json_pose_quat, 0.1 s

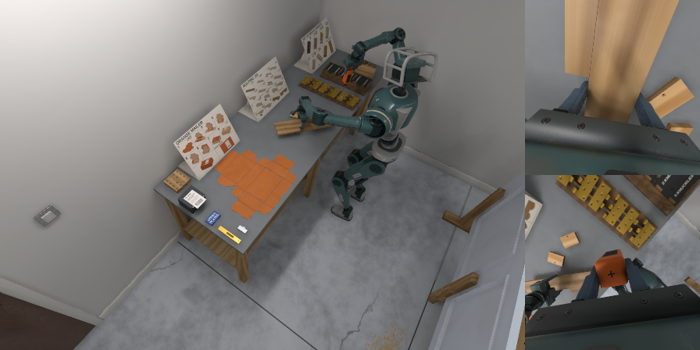R 401 -162 346, 17 -13 -98, -62 -78 0, 42. L 530 179 52, 1 0 -100, 76 -65 0, 76. Base. Camera -141 1584 1614, 33 -46 -82, -80 -59 1
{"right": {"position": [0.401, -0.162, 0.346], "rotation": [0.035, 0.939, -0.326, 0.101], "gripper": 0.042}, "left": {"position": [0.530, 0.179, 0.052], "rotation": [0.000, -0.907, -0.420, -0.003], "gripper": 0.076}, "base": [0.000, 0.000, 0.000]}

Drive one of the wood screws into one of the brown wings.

{"right": {"position": [0.402, -0.104, 0.348], "rotation": [0.033, 0.947, -0.301, 0.102], "gripper": 0.032}, "left": {"position": [0.528, 0.179, 0.049], "rotation": [0.000, -0.907, -0.421, -0.001], "gripper": 0.066}}
